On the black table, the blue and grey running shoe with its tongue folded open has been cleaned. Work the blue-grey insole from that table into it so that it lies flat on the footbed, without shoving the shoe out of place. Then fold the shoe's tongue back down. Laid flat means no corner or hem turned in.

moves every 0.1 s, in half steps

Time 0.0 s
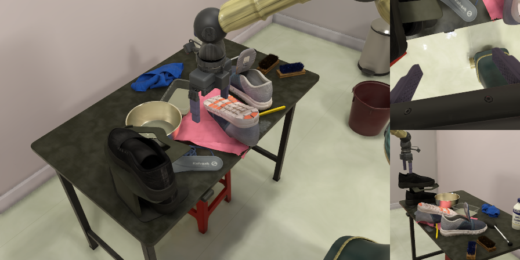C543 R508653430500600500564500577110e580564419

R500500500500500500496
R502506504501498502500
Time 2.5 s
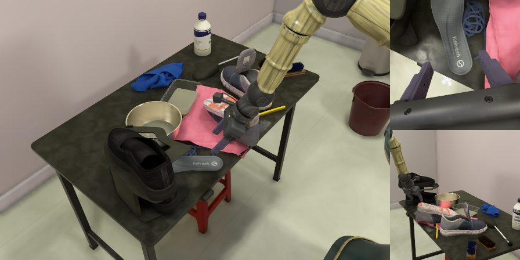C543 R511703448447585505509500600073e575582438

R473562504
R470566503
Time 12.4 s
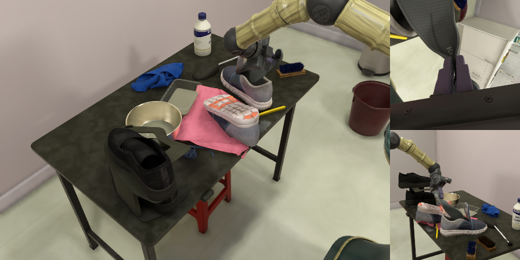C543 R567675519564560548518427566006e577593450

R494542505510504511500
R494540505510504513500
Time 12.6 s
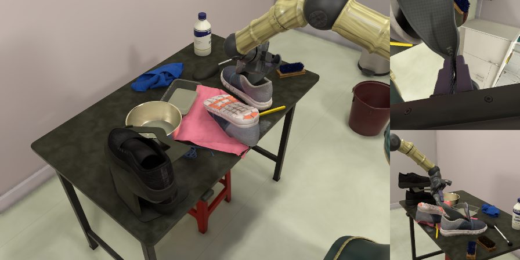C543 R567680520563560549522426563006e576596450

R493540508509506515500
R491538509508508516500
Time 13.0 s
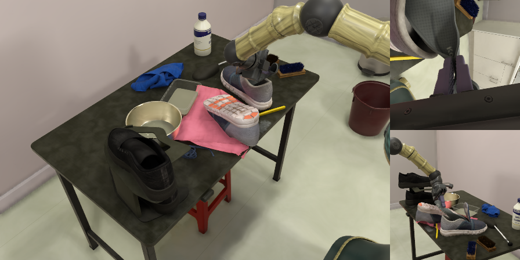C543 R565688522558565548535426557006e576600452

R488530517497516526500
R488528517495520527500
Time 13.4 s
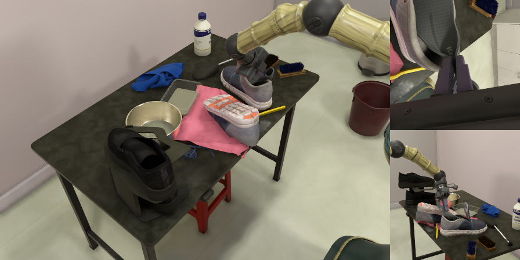C543 R562695525550578538557437553006e580604459

R492520515491522528500
R492518515491522528500
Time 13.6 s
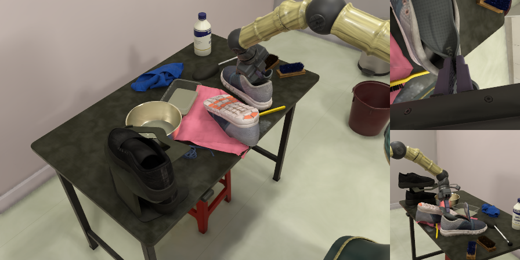C543 R561697527544584532567445550006e583605463

R492516515493520528500
R493512512494518525500
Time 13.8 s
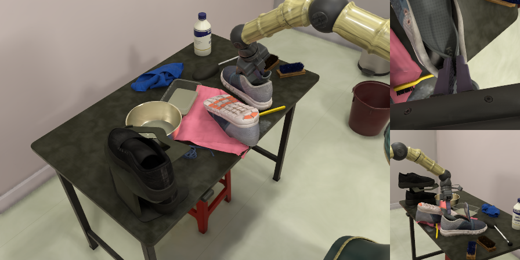C543 R560699529538589526576454546006e586605466

R496508506496512515500
hold
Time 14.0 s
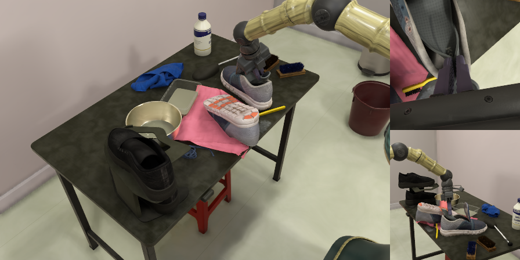C543 R559700530533591523581460543006e587606468

hold
R500498500
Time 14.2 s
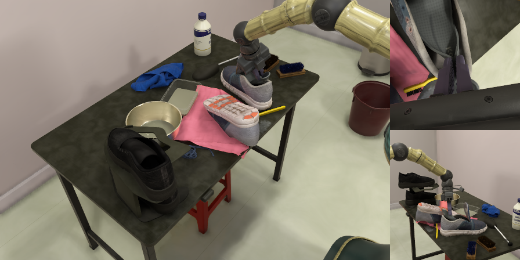C543 R559700529533592523581460542006e587606468

R501498502
hold
R499504503499504507500
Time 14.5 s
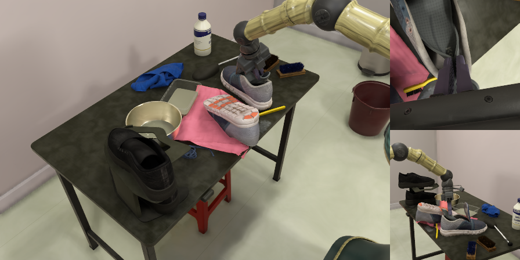C543 R559700530533592523581460543006e588606468

R497510508493508519500
R495514513490512527500
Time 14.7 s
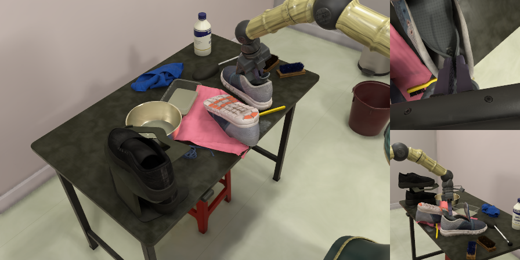C543 R559701530528594520585466541006e590605470

R493516514490514531500
R490518511490514531500
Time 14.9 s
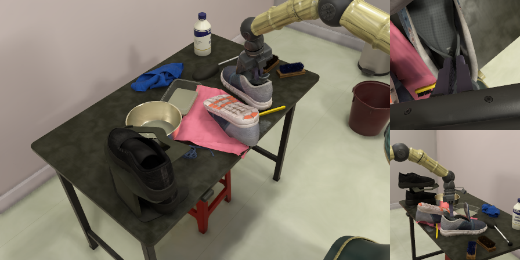C543 R558703532518597515590477537006e594605474

R493518512494510529500
R494522512497506526500
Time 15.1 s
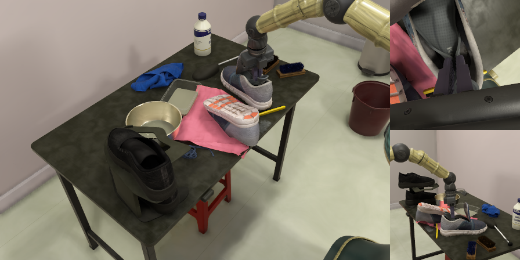C543 R557705533508599512593488534006e598605477

R495524509500500520500
R495526504505496515500
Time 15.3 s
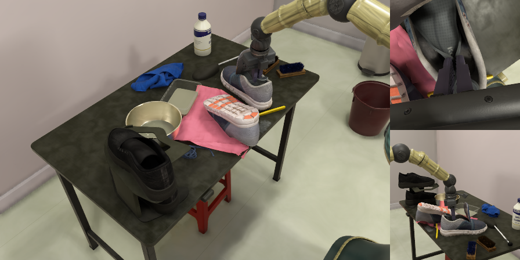C543 R557707534501599512594495534006e600606479

R497524504509494514500
R499522503510494511500
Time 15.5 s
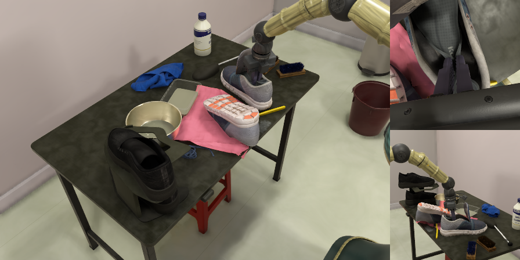C543 R556710535495599515594499535006e602605480

R499520503510492506500
R498520501511492504500
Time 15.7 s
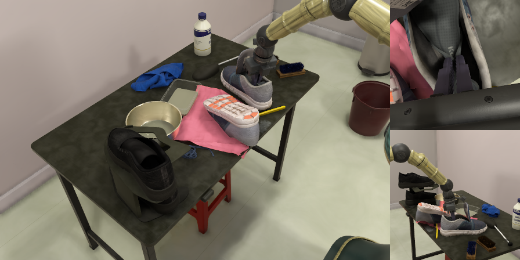C543 R556713535492598518593500538006e602605480

R499518498511492504500
R499512498509492505500
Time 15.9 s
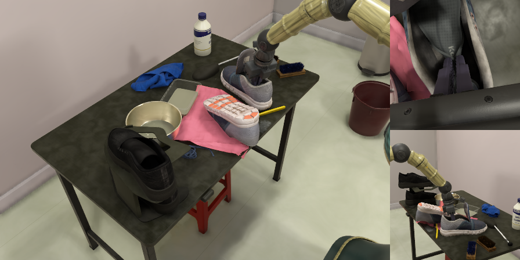C543 R556715535490597522591500541006e601605479

hold
R503502501
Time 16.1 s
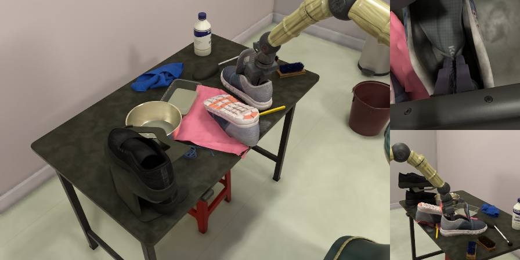C543 R556715535489597523590500543006e601604479

hold
R500500500
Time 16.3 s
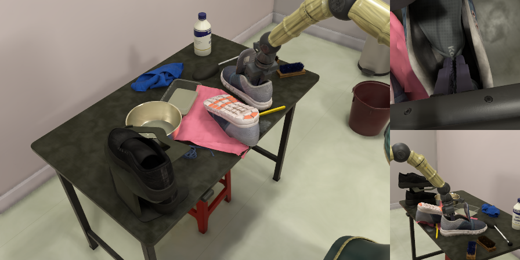C543 R556716535489597523590500543006e601604479

R500500500500500500512
hold
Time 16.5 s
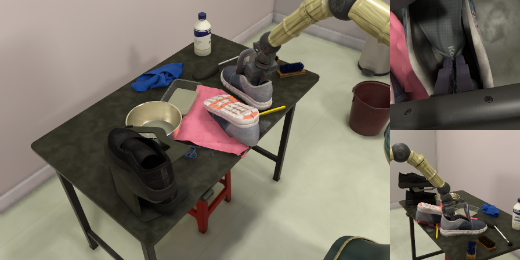C543 R556716535489597523590500543015e601604479

R500500500
R500498500500500500497
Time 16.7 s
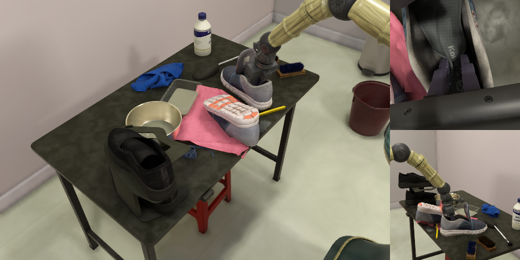C543 R556716535489597523590500543019e601604479

hold
hold
